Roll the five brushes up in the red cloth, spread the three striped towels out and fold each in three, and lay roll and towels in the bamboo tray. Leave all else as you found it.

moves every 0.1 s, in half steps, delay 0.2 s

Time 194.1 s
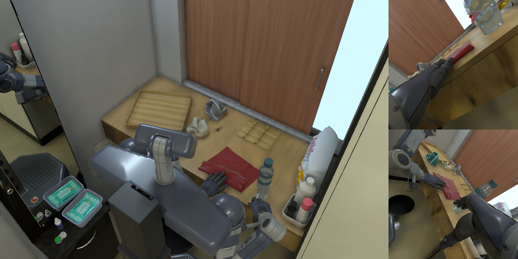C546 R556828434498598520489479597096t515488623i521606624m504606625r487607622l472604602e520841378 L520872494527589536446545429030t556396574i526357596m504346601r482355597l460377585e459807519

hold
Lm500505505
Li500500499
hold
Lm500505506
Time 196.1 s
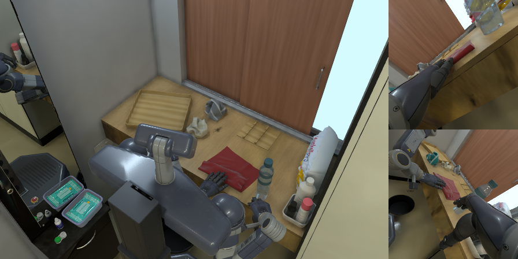C546 R556828434498598520489479597096t515488623i521606624m504606625r487607622l472604602e520841378 L520872494527589536447545429030t556396574i526357597m504347602r482355597l460377585e459807519

hold
hold
hold
Lm500506506
hold
hold
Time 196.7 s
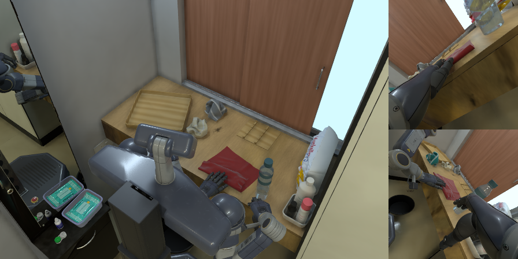C546 R556828434498598520489479597096t515488623i521606624m504606625r487607622l472604602e520841378 L520872494527589536446545429030t556396574i526357596m505346602r482355597l460377585e459807519

hold
hold
Lm499505506
hold
hold
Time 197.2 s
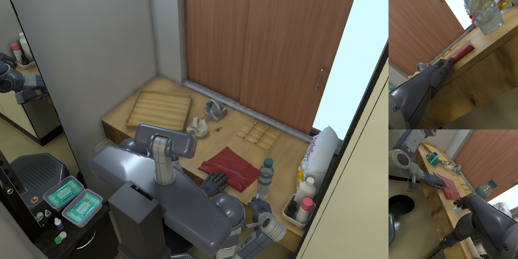C546 R556828434498598520489479597096t515488623i521606624m504606625r487607622l472604602e520841378 L520872494527589537446545429029t556396574i526357596m505347602r482355597l460377585e459807519

hold
hold
Lm500506505
hold
hold
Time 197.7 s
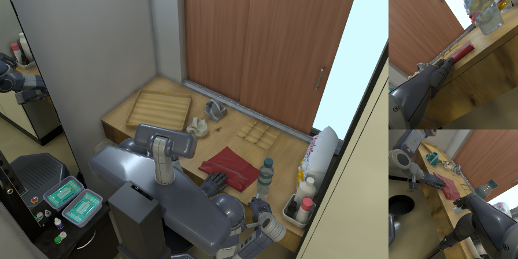C546 R556828434498598521489479597096t515488623i521606624m504606625r487607622l472604602e520841378 L520872494527589536446545429030t556396574i526357596m504346602r482355597l460377585e459807519

hold
hold
hold
Lm500507507
Lm500504505
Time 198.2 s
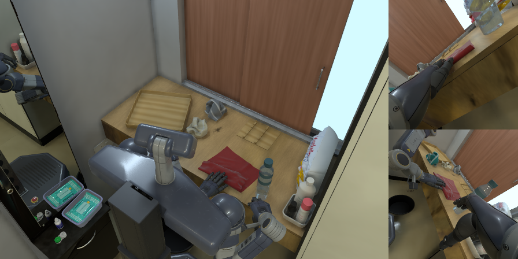C546 R556828434498598520489479597096t515488623i521606624m504606625r487607622l472604602e520841378 L520872494527589536446545429029t556396574i526357596m504348602r482355597l460377585e459807519

hold
Lm500506507
Lm500505506
Lm500505505
hold
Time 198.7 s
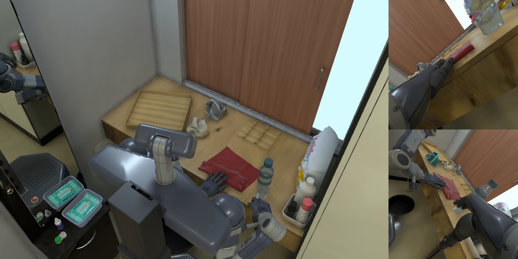C546 R556828434498598520489479597096t515488623i521606624m504606625r487607622l472604602e520841378 L520872494527589536446545429029t556396574i526357596m504347603r482355597l460377585e459807519

Lm500504505
hold
Lm500504505
Lm500503504
Lm500501501
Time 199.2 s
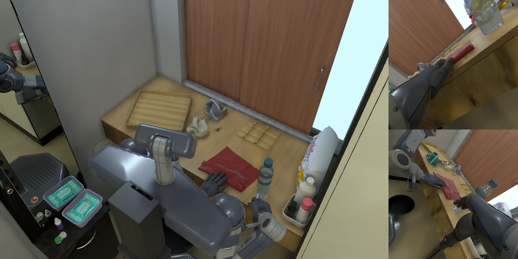C546 R556828434498598520489479597096t515488623i521606624m504606625r487607622l472604602e520841378 L520872494527589536446545429029t556396574i526357596m504347603r482355597l460377585e459807519

Lm500501500
Lm500500499
hold
Lm500499498
Lm500499497
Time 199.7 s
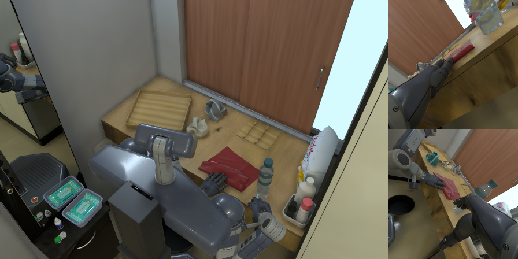C546 R556828434498598520489479597096t515488623i521606624m504606625r487607622l472604602e520841378 L520872494527589536446545429028t556396574i526357596m504349606r482355597l460377585e459807519

Lm500499496
Lm500498495
Lm500497494
Lm500498498
Lm500501503
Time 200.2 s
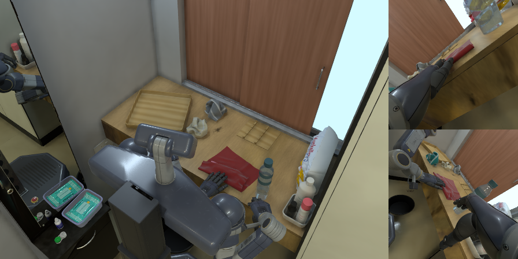C546 R556828434498598520489479597096t515488623i521606624m504606625r487607622l472604602e520841378 L519872494526590536446544428029t556396574i526357596m504348602r482355597l460377585e459807519

L500496500m500502503
L500488500m500500501
L500480500
L500476503
L503472506
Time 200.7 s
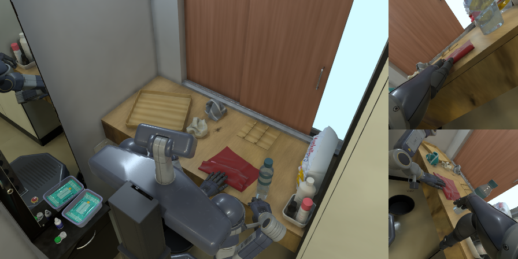C546 R556828434498598520489479597096t515488623i521606624m504606625r487607622l472604602e520841378 L520871494526590535446544428029t556396574i526357596m504348603r482355597l460377585e459806519

L512458516496500504500e496466520
L523444528490500507500i500500501e490450528
L525440534490500507500e486446529
L524440535490500507500
L524438535488500508500
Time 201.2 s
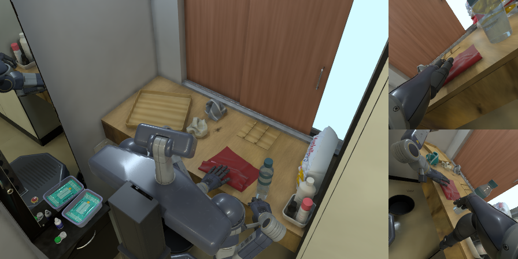C546 R556828434498598520489479597096t515488623i521606624m504606625r487607622l472604602e520841378 L523860499523592531445539426030t556396574i526357597m504346602r482355597l460377585e457796526

L525438534488500508500
L525440534491500508500e488452516
L523446531493500507500i500500499e492456512
L513468518496500504500
hold
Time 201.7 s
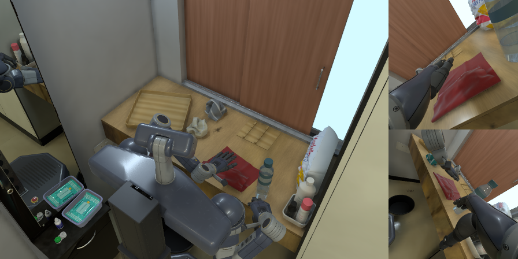C546 R556828434498598520489479597096t515488623i521606624m504606625r487607622l472604602e520841378 L530843508516596522442527423030t556396574i526357597m504346602r482355597l460377585e452783531

L499498499
hold
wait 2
Lt504502502i500502503m500501501
Lt520521514i498510512m500507507r501503503
Lt520551532i497519519m500523517r502511511l502504505
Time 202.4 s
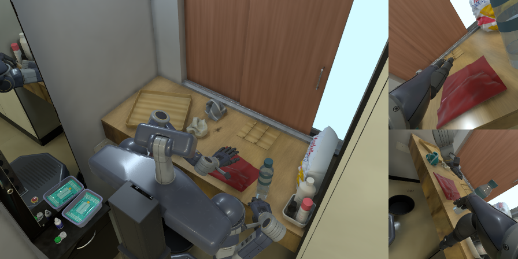C546 R556828434498598520489479597096t515488623i521606624m504606625r487607622l472604602e520841378 L531841509514597520442525423030t556397574i526357597m504347602r482355597l460377585e452783531

Lt496578545i496528521m500534519r504526519l505506508
Lt452591538i496527516m500536514r504530519l509513513
Lt442571519i498518509m500525507r503527513l509513512
Lt456539504i499509505m500513503l506509507
Lt481517497l503505503
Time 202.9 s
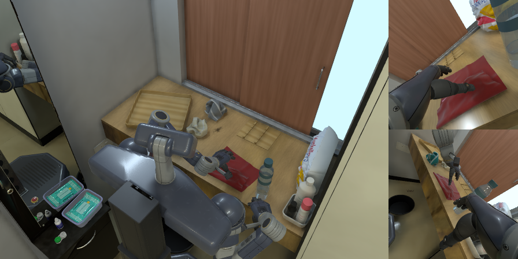C546 R556828434498598520489479597096t515488623i521606624m504606625r487607622l472604602e520841378 L531841509514597520442525423091t536496626i521391622m504389624r487387619l468389597e452783531

Lt493506498l502503502
Lt497502499i500502501m500502500r500501500l502505503
L501504504494500503500t498501500m500501500l501502502
L505512512488500508500l501502502
L509516516484500512500l500500501
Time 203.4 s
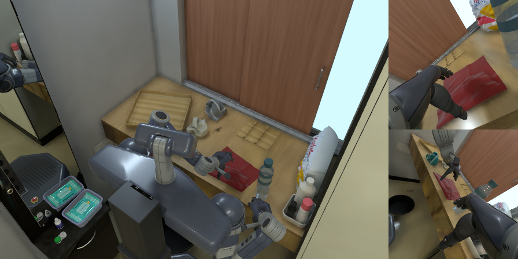C546 R556828434498598520489479597096t515488623i521606624m504606625r487607622l472604602e520841378 L532841510514597519442523422096t515512623i521395624m504394625r487394621l472397603e451783531

L510518518482500513500l500499500
L510518518482500513500
L509516516481500512500e499496501
L505520512488500508500e503498500
L503524506496500504500
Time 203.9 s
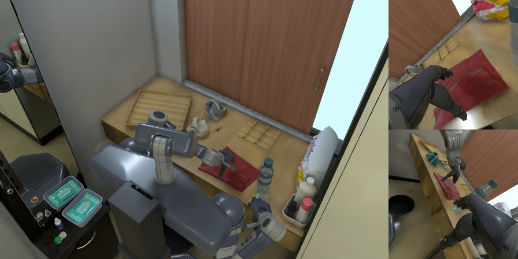C546 R556828434498598520489479597096t515488623i521606624m504606625r487607622l472604602e520841378 L534846513502600504440504420096t515512623i521395624m504394625r487394621l472396602e450783531

L499528499
L499530499
L499530499
L497528500
L497520500
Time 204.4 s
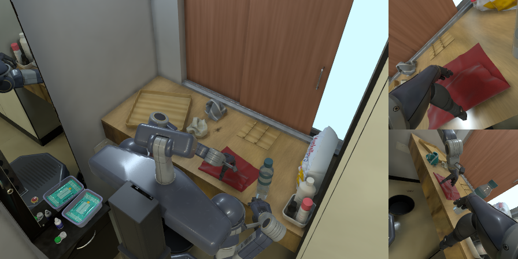C546 R556828434498598520489479597096t515488623i521606624m504606625r487607622l472604602e520841378 L535855515499600500440499420096t515512623i521395624m504394625r487394621l472396602e451786530

L499508499
hold
hold
hold
hold
L497498497t500496501i500503501r500507500l500505503
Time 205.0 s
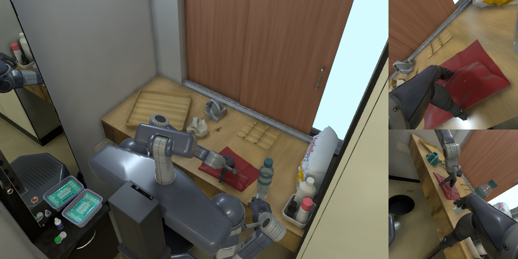C546 R556828434498598520489479597096t515488623i521606624m504606625r487607622l472604602e520841378 L534857515499600500440499420096t515512623i521395624m504394625r487394621l472396602e451788530

L496498496501502499500t500491502i500505501m500502500
L495500494t500495501m500505500r500504500l500503502e499494501
L495500494500502500500t500495501i500505500r500503500l500503502
L495498494500502500500t500498500m500505500
L495500494500502500500i500504500m499505500r500506500l500503502
L495500494i500504500m499505500
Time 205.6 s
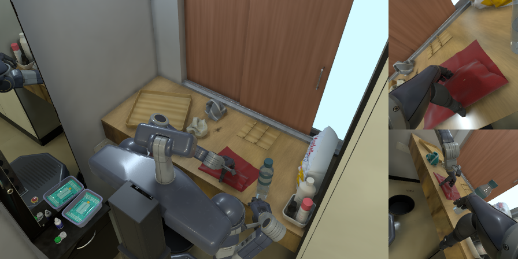C546 R556828434498598520489480597096t515488623i521606624m504606625r487607622l472604602e520841379 L534857513500600500439500421089t515505625i521402625m505399625r487402621l472402606e450787530

L495500494500502500500t500495500i500505500m500505500r500506500l501503501
L495500494t500501500i500505500m500505500l500504501
L495498494501502499500t500507499i500505500m500505500r500505500l500504502
L495498494501502499500i500505500m500505500
L495500494500502500500i500505500m500505500r500506500l500503500
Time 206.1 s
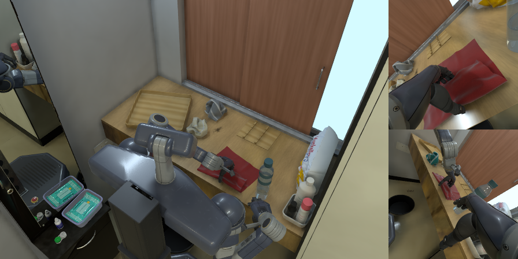C546 R556828434498598520489479597096t515488623i521606624m504606625r487607622l472604602e520841379 L533858512500600500438500422080t515503625i521408625m504406625r487408621l473409609e450787530

L495500494500502500500i500505500m500505500
L495498494m500505500
Lt500494501m500501500r500504500l500503500
Lt500487502i500505500m500502500l500503500
L499500499t500482503i500508500m500503500r500504500l500503500
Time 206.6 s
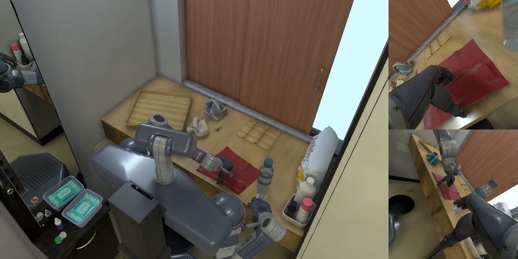C546 R556828434498598520489479597096t515488623i521606624m504606625r487607622l472604602e520841379 L532858511500600501436501423078t515507624i521415625m504414625r487415621l473414609e449788530

Lt500485502l500502500
Lt500488501i500507500m500503500r500503500l500502500
hold
Lt501490500
hold
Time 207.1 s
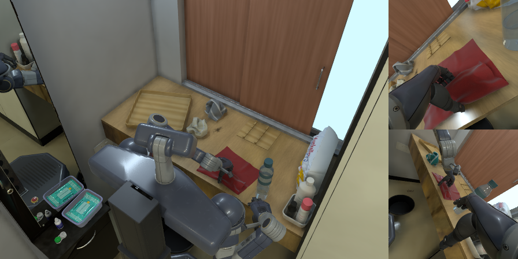C546 R556828434498598520489479597096t515488623i521606624m504606625r487607622l472604602e520841379 L532857511500600501436501423066t515498626i521417626m504417625r487420621l473418609e449788530

hold
Lt500489500i499508499m500502499r500502500l500501500
hold
Lm500503499
Lt500488500i500509499l500501500
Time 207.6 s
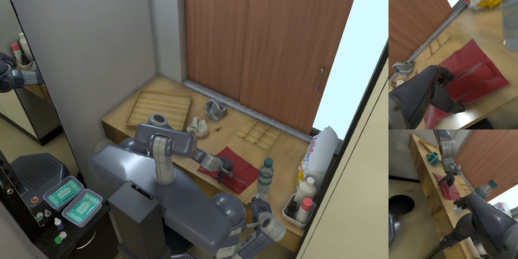C546 R556828434498598520489479597096t515488623i521606624m504606625r487607622l472604602e520841379 L532858511500600501436501423066t515498625i521417625m504417625r487420621l473419609e449788530

Lm500503500l500502500
hold
Lt501487500m500503500
Li500509500r500502500l500501500
Lm500503500l500501500
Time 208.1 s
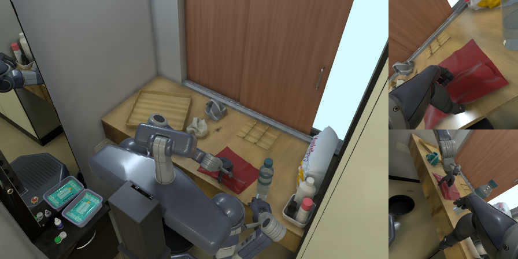C546 R556828434498598520489479597096t515488623i521606624m504606625r487607622l472604602e520841379 L532858511500600501436501423065t515498625i521418625m504418625r487421621l473421609e449788530

Lt500486501i500510500m500504500
Lt500486500i500510499m500504500l500502500
L499498499499500501500t500492499i500508499m500505500r500501500l500506500
L500498500496502504500t500495499i500506499
L500496500493502507500t500496500i500504500m500501500r500499500l500502501
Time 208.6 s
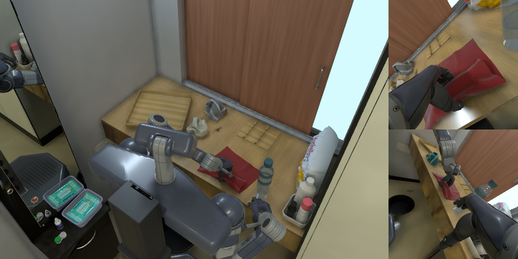C546 R556828434498598520489479597096t515488623i521606624m504606625r487607622l472604602e520841379 L532857511500600500436500423051t515489625i521424625m504423625r487423621l473424609e449787530

L500496500493500507500t500497500i500499500m500498500r500498500l500495501
L501498501494500505500t500499500i500493500m500493500r500494500l500488500
L501496501493500504500t500498499i500495500m500495500r500496500l500492499
L501496501493500504500t500499499i500495500m500496500r500497500l500494499
L500496503496500504500t500498500i499500500m500501500r500501500l500500499
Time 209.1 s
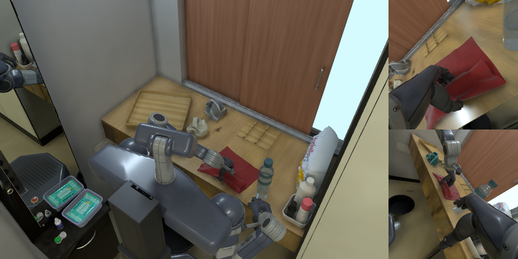C546 R556828434498598520489479597096t515488623i521606624m504606625r487607622l472604602e520841379 L532857511495600494436492424054t515489625i521421625m504420625r487419621l472418610e450786530

L501496501497500503500t500499500m500501500r500501500
L501498501497500503500i500501500l500501500
L500500503e504492502
hold
hold
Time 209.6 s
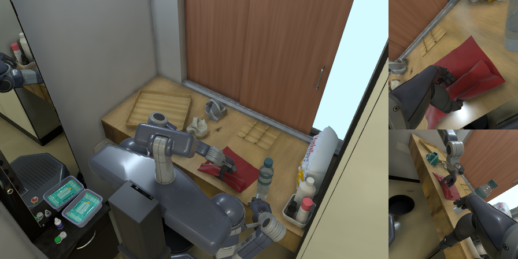C546 R556828434498598520489479597096t515488623i521606624m504606625r487607622l472604602e520841378 L532856512491599490436487424053t515487624i521419625m504419625r487419621l472417609e450785531

L499498499
Lt500501500i500498500m500498500r500498500l500498500
L497500497501500499500t500503500i500497500m500497500r500497500
L495500494506500495500t500502500i500498500m500498500r500498500
L493502493510500491500t500504500i500497500m500497500r500497500l501500501
L493504493512502489500t500501500i500499500m500499500r500499500l500498500
